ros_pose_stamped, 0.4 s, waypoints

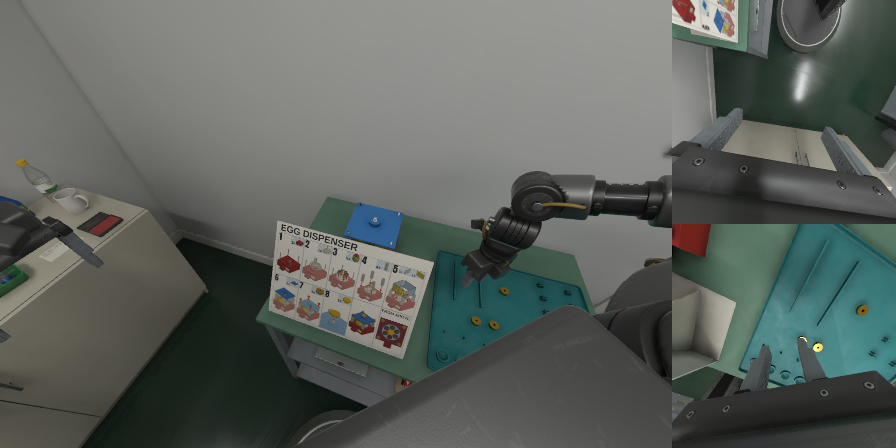R 304 -503 167, 0 1 -100, -4 -100 -1, 37. L 430 280 439, 0 0 -100, -71 71 0, 110. Base. Camera 124 -30 755, 63 -26 -73, -38 -93 0
right_pose: {position: {x: 0.3044, y: -0.5029, z: 0.1670}, orientation: {x: -1.000, y: 0.021, z: 0.001, w: 0.003}}
right_gripper: {position: 0.0365}
left_pose: {position: {x: 0.4298, y: 0.2804, z: 0.4388}, orientation: {x: 0.383, y: -0.924, z: -0.001, w: 0.001}}
left_gripper: {position: 0.1100}
base: {forward: 0.0000, left: 0.0000, turn_left: 0.000}

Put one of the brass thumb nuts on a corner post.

right_pose: {position: {x: 0.2376, y: -0.5333, z: 0.0508}, orientation: {x: -0.988, y: -0.156, z: 0.001, w: 0.001}}
left_pose: {position: {x: 0.4298, y: 0.2799, z: 0.4391}, orientation: {x: 0.383, y: -0.924, z: -0.001, w: 0.001}}
